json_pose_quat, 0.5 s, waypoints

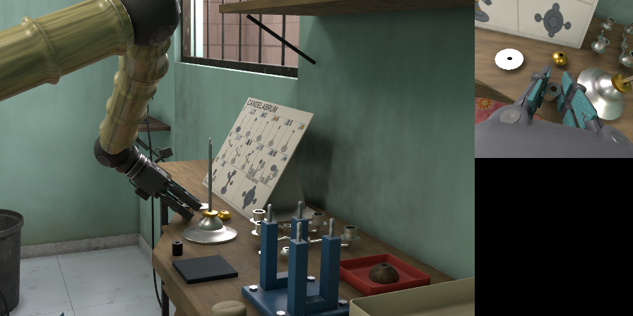R 747 178 857, 75 -17 -64, -22 -98 0, 23. Camera 282 -1122 1259, 41 89 -20, 91 -41 1
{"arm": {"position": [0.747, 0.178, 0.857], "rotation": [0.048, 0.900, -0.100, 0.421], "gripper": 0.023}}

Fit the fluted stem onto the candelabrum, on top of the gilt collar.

{"arm": {"position": [0.751, 0.139, 1.037], "rotation": [0.047, 0.900, -0.100, 0.422], "gripper": 0.018}}
